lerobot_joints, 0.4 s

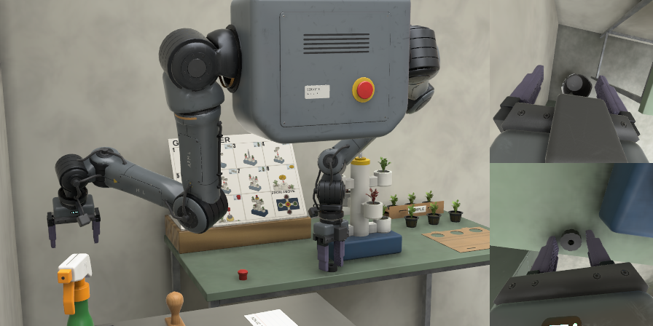R joints 73 36 -124 95 -47 -18 -53, 377 -225 19, -1 0 -100, 34 -94 0, 50. L joints 15 -10 38 104 57 -88 -96, 448 460 151, 43 0 -90, 0 -100 0, 94. Torso joints 558. Base. Camera -1157 541 624, 93 -31 -18, -32 -95 -2
{"right_j1.pos": 72.6, "right_j2.pos": 36.0, "right_j3.pos": -124.2, "right_j4.pos": 95.4, "right_j5.pos": -46.9, "right_j6.pos": -17.5, "right_j7.pos": -52.8, "right_grip.pos": 53, "left_j1.pos": 14.9, "left_j2.pos": -10.3, "left_j3.pos": 37.8, "left_j4.pos": 103.9, "left_j5.pos": 57.4, "left_j6.pos": -88.3, "left_j7.pos": -96.3, "left_grip.pos": 100, "t1.pos": 557.8, "forward.pos": 0.0, "left.pos": 0.0, "turn_left.pos": 0.0}

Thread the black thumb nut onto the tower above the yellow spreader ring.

{"right_j1.pos": 71.9, "right_j2.pos": 35.6, "right_j3.pos": -124.4, "right_j4.pos": 94.7, "right_j5.pos": -45.9, "right_j6.pos": -18.1, "right_j7.pos": -53.3, "right_grip.pos": 10, "left_j1.pos": 15.0, "left_j2.pos": -10.3, "left_j3.pos": 37.9, "left_j4.pos": 103.9, "left_j5.pos": 57.4, "left_j6.pos": -88.3, "left_j7.pos": -96.3, "left_grip.pos": 100, "t1.pos": 557.8, "forward.pos": 0.0, "left.pos": 0.0, "turn_left.pos": 0.0}
